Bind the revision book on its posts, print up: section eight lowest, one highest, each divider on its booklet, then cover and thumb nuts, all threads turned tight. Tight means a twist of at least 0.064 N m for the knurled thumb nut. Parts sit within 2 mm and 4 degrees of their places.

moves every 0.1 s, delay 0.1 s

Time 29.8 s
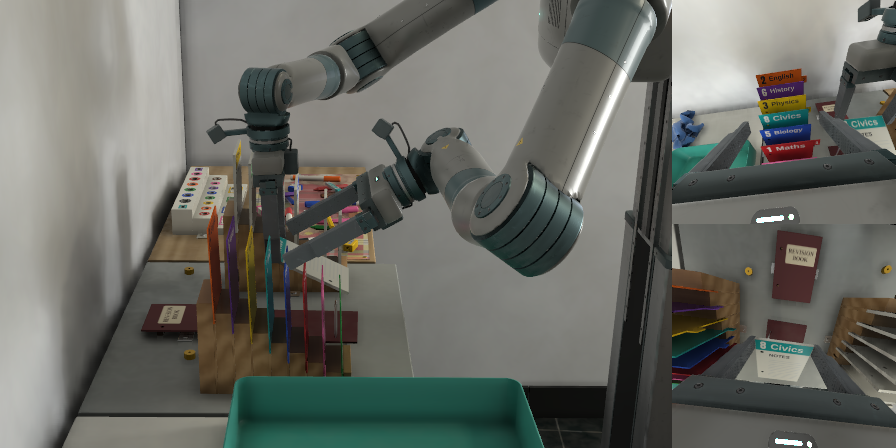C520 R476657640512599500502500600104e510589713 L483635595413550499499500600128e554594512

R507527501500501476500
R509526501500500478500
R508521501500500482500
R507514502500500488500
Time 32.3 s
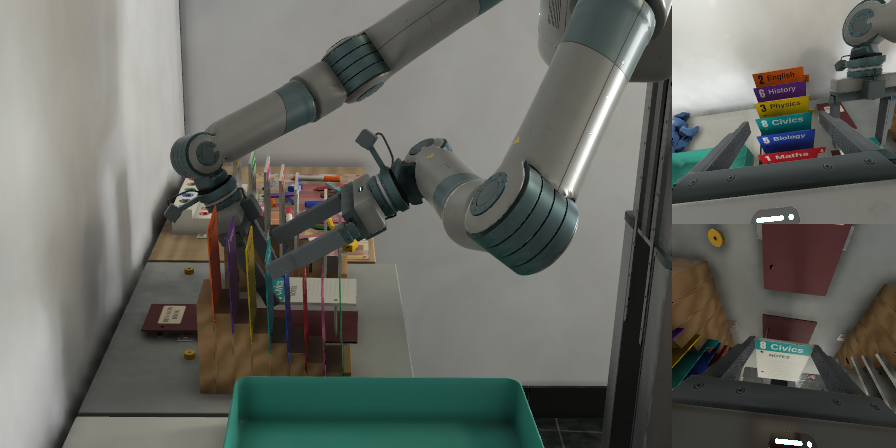C520 R476674640547588499503500600104e510587689 L476639594413550500500500600128e552594512

R501499501
R503499500
R505499501
hold
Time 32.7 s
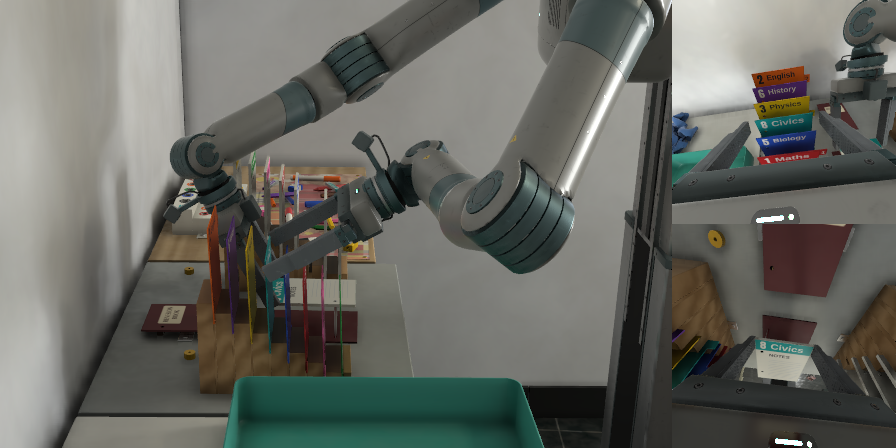C520 R476674640547588499503500600104e510587689 L476639594413550500500500600128e552593513

R502499503
R499499502
R498499501
hold
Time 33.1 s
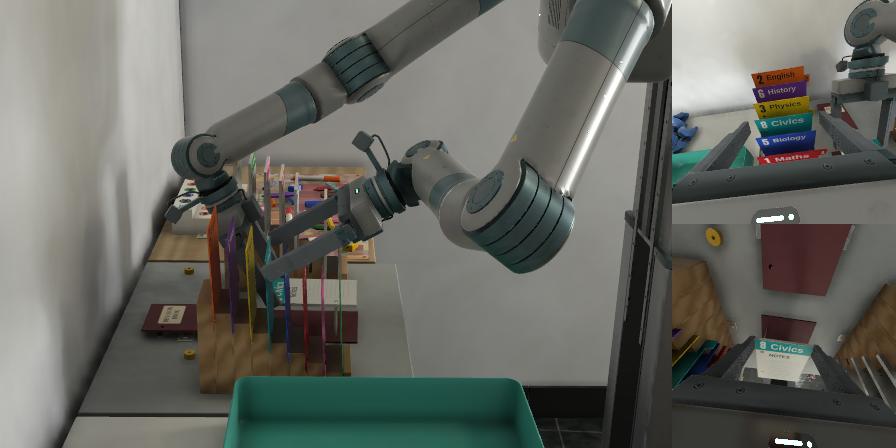C520 R476674640547588499503500600104e510587689 L476639594413550500500500600128e552593513

R501499500
R504499500
R505499501
hold
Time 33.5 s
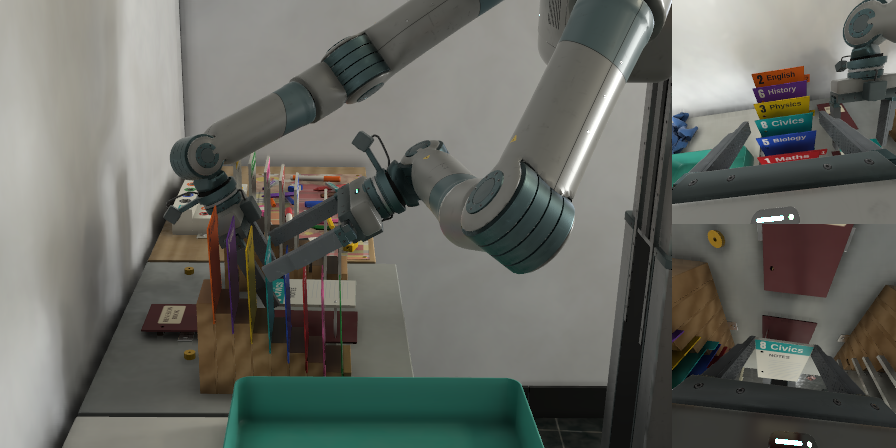C520 R476674640547588499503500600104e510587689 L476639594413550500500500600128e552593513

R502499503
R500499502
R498499501
hold
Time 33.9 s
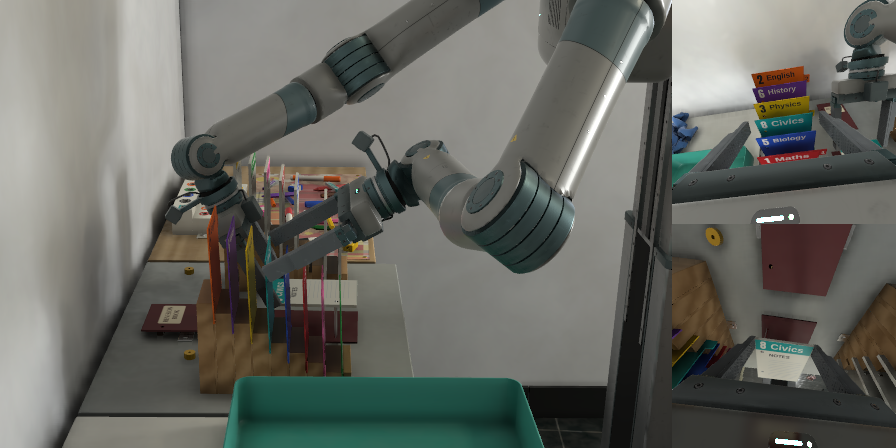C520 R476674640547588499503500600104e510587689 L476639594413550500500500600128e552593513

R501499500
R503499500
R503501501
hold
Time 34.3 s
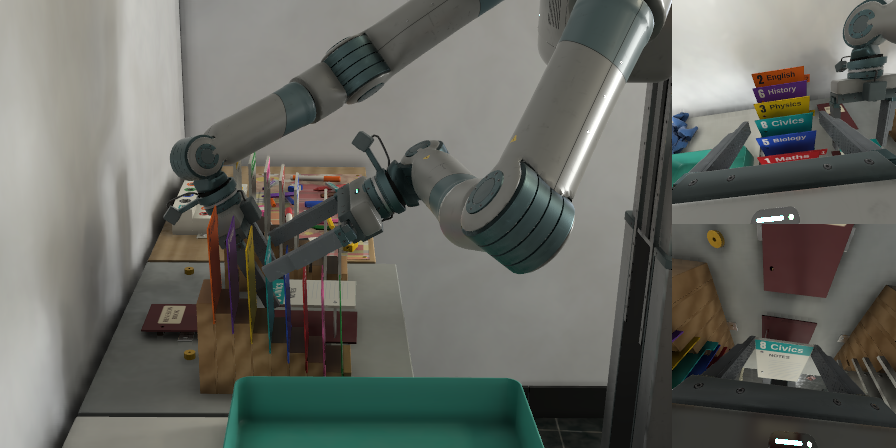C520 R476675640547588499503500600104e510587688 L476639594413550500500500600128e552593513

hold
hold
R502499501
hold
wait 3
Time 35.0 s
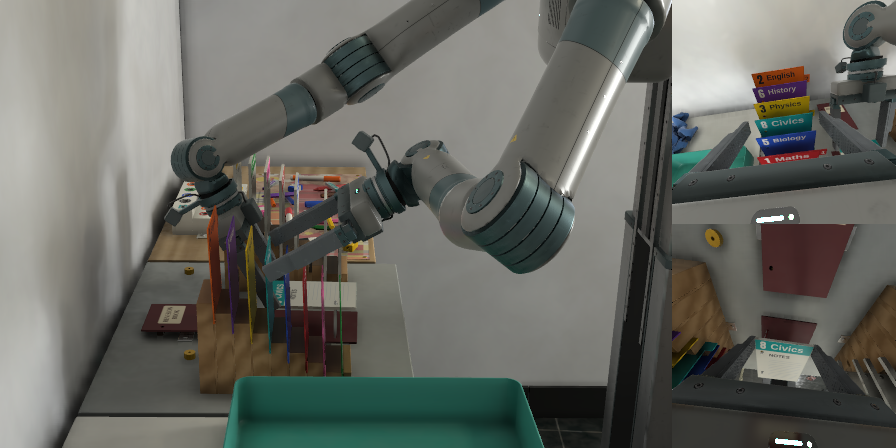C520 R476675640547588499503500600104e510588688 L476639594413550500500500600128e552593513

R502498502 L501499502
hold
hold
hold
R502507501500500501500
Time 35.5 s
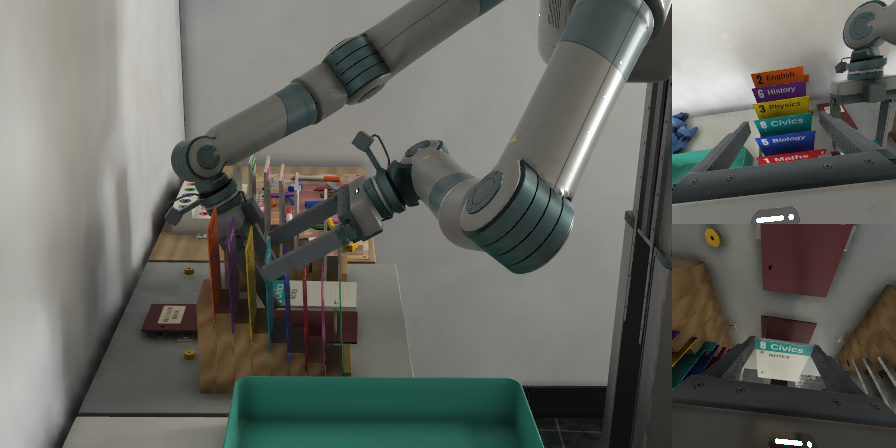C520 R476675640547588499503500600104e510588689 L476639595413550500500500600128e552594513

R502516501
R502526501500500502500
R501530501500500503500
R501526501
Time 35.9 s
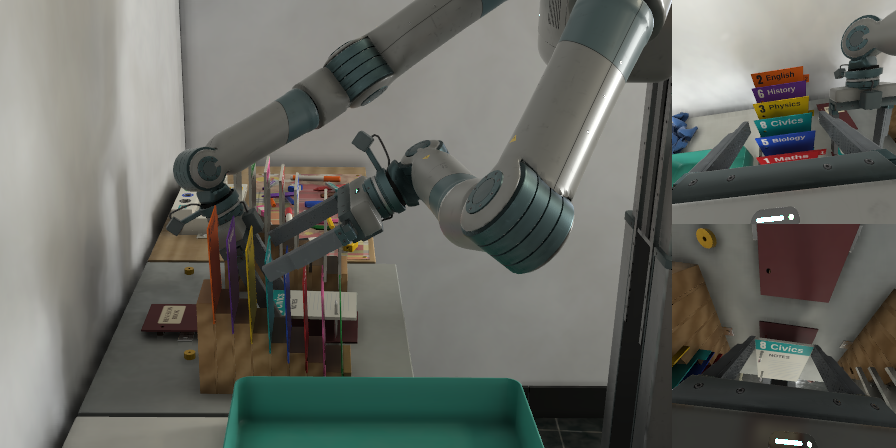C520 R476684640546589498504500600104e512589684 L476639594413550500500500600128e552594513

R501518501
R501509502
R502503502500500501500
hold
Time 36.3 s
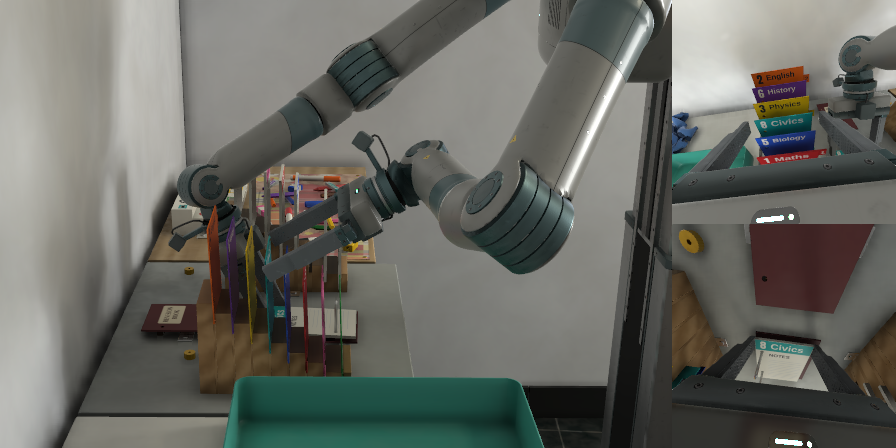C520 R476688640544590499504500600104e513588678 L476639594413550500500500600128e552594513

hold
hold
hold
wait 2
R503497501
